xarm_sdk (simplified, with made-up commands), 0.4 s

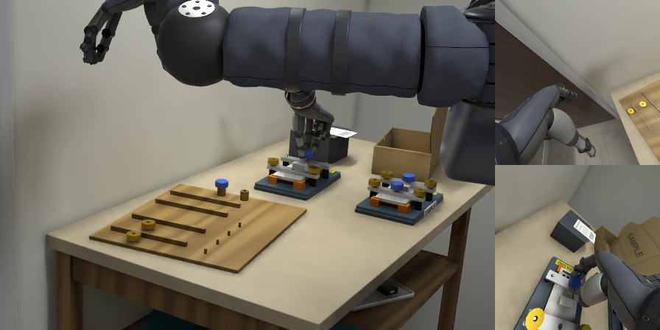R 470 -642 71, -2 -4 -100, -27 -96 4, 20, tips 15 28 124, 24 62 125, 6 64 125, -10 43 56, -22 42 51. L 611 -3 357, 0 0 -100, -100 0 0, 96, tips 15 12 123, 21 -106 124, 4 -106 125, -13 -107 122, -28 -104 102. Base. Camera 72 1142 578, 28 -92 -29, -95 -30 6
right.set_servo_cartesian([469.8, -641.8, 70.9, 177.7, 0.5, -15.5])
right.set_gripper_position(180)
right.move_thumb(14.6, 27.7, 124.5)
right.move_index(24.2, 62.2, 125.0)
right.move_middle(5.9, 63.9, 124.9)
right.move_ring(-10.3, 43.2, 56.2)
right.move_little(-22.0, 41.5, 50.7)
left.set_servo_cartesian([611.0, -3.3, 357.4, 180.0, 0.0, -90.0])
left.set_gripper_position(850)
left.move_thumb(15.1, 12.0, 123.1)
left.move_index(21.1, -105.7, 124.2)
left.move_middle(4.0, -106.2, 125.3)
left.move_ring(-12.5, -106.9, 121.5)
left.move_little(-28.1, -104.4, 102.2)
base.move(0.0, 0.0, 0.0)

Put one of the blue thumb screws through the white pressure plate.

right.set_servo_cartesian([469.9, -642.0, 67.8, 177.7, 0.4, -15.5])
right.set_gripper_position(49)
right.move_thumb(15.8, 38.6, 122.1)
right.move_index(23.5, 58.3, 124.5)
right.move_middle(5.6, 58.2, 122.9)
right.move_ring(-10.6, 43.0, 55.9)
right.move_little(-21.5, 41.4, 50.8)
left.set_servo_cartesian([610.9, -3.4, 357.4, 180.0, 0.0, -90.0])
